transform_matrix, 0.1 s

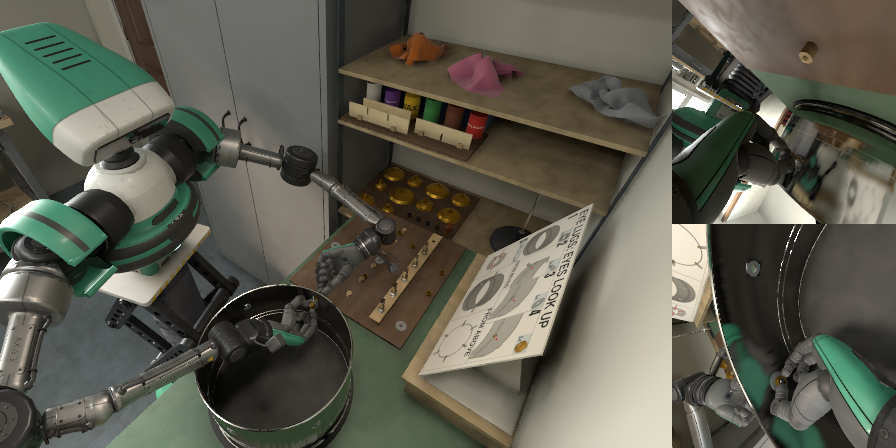R 451 -32 111, 16 99 -1, 50 -9 -86, 5, tips 17 30 106, 18 56 108, 7 44 74, -10 40 66, -21 39 60. L 460 12 115, -18 -98 0, 82 -15 55, 0, tips 16 -39 124, 16 -53 125, 7 -45 62, -10 -43 56, -22 -42 51. Base. Camera 660 -491 833, -23 70 -68, 95 31 0
right matrix: 0.849 0.503 0.162 0.451 -0.136 -0.089 0.987 -0.032 0.511 -0.860 -0.007 0.111; gripper: 0.005; thumb: 0.017 0.030 0.106; index: 0.018 0.056 0.108; middle: 0.007 0.044 0.074; ring: -0.010 0.040 0.066; little: -0.021 0.039 0.060
left matrix: 0.540 0.823 -0.176 0.460 -0.094 -0.149 -0.984 0.012 -0.836 0.548 -0.003 0.115; gripper: 0.000; thumb: 0.016 -0.039 0.124; index: 0.016 -0.053 0.125; middle: 0.007 -0.045 0.062; ring: -0.010 -0.043 0.056; little: -0.022 -0.042 0.051
base: 0.000 0.000 0.000

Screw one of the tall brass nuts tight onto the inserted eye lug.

right matrix: 0.921 0.354 0.161 0.449 -0.148 -0.063 0.987 -0.031 0.360 -0.933 -0.006 0.112; gripper: 0.000; thumb: 0.018 0.038 0.103; index: 0.019 0.050 0.104; middle: 0.007 0.044 0.071; ring: -0.010 0.040 0.063; little: -0.021 0.039 0.058
left matrix: 0.739 0.650 -0.175 0.460 -0.132 -0.116 -0.985 0.012 -0.660 0.751 0.000 0.115; thumb: 0.018 -0.052 0.119; index: 0.018 -0.041 0.120; middle: 0.007 -0.044 0.063; ring: -0.011 -0.043 0.056; little: -0.021 -0.042 0.051
